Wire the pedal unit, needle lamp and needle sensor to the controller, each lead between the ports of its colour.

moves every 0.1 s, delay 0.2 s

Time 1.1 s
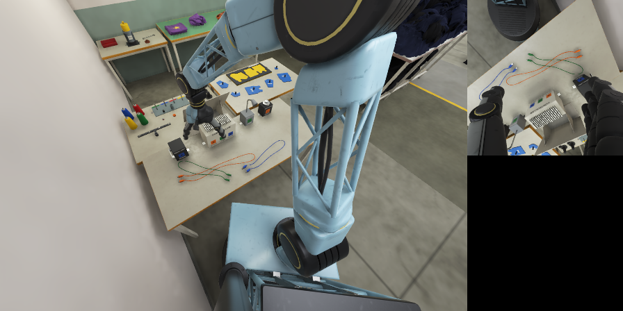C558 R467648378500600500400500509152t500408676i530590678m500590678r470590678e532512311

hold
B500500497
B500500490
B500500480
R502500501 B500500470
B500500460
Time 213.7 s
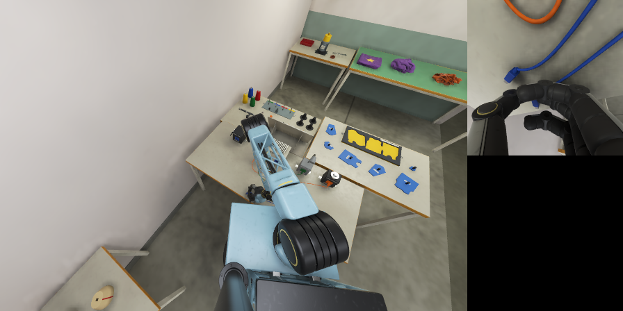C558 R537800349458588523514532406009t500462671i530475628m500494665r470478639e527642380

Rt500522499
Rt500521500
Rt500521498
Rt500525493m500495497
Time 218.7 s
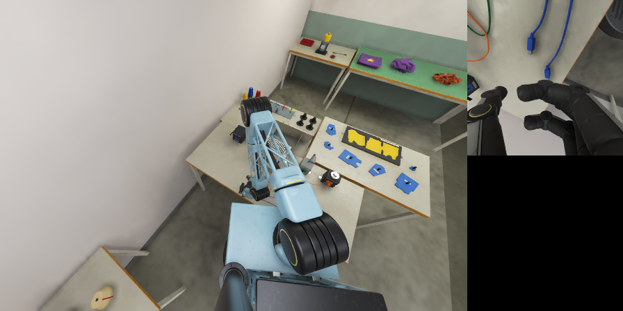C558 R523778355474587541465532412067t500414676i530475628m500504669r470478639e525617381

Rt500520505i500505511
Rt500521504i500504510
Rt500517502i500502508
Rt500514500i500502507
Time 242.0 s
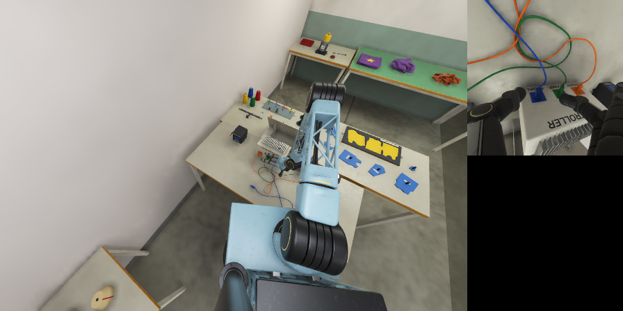C558 R589774402485590542414468539059t500452674i530625657m500534662r470621661e585598379

R500515512500500493500t500509492m500495500
R502516512500501496500t500506497m500496500
R503515509t500505500m500496500
R502508506t500505501
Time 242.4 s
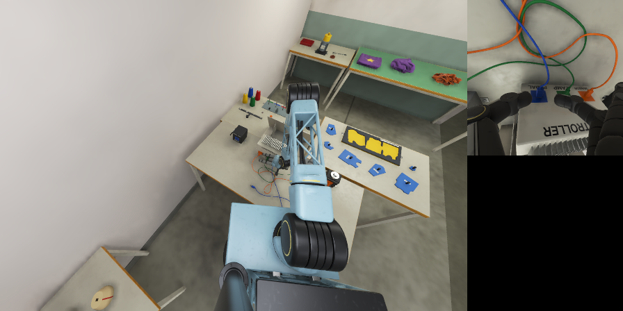C558 R589780407501591541409483539035t500467657i530625657m500525660r470621661e567604383

R500503502t500505501
Rt500502500
R500500499t500507497i500497502m500489495r500502498
Rt500501500i500499500m500499500r500504496
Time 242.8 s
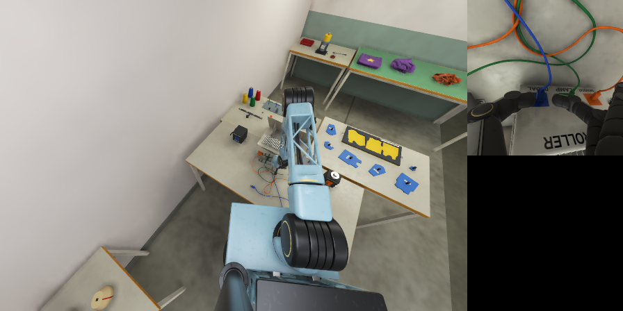C558 R589783410502591541410484540027t500472658i530625657m500522660r470621661e566606383

Rt500501500m500499500
Rt500501501i500502498m500505502
R501500500t500501501
Ri500501500
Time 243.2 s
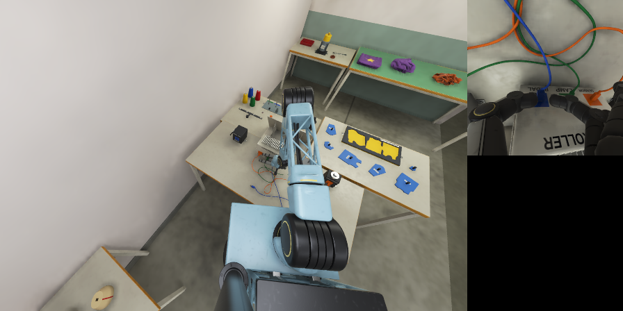C558 R589783409502591541410484540020t500475657i530623658m500518659r470620661e566606383

hold
hold
R502508505
R504516510
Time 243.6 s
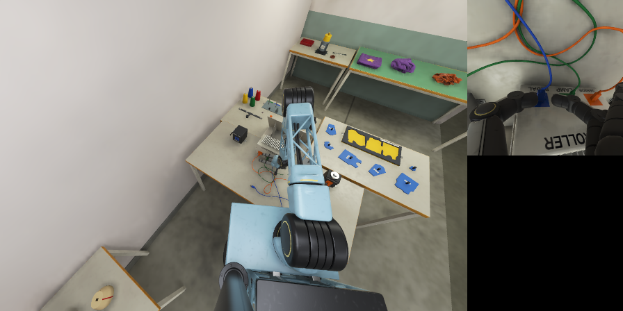C558 R589783409502591541410484540022t500476658i530625657m500521660r470620661e566606383

R503520509
R501519504
R500511501
R500504499
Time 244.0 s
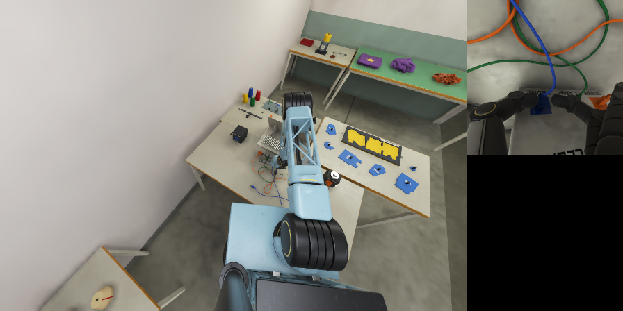C558 R590790413502591541410484540022t500476658i530625657m500521660r470620661e567614384

R500500500
hold
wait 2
R500499498500503500500
R500498497500505500500
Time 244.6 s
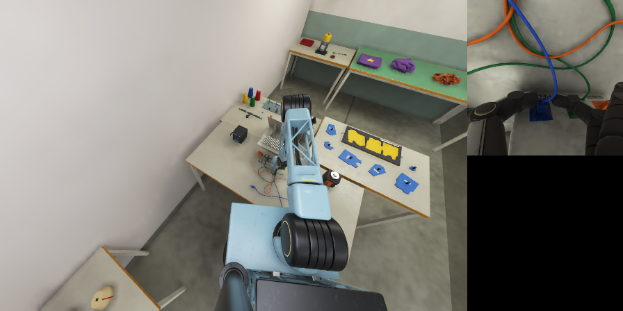C558 R590792413502591541410484540022t500476658i530625657m500521660r470620661e567615384

R500498498500504500500
hold
hold
hold
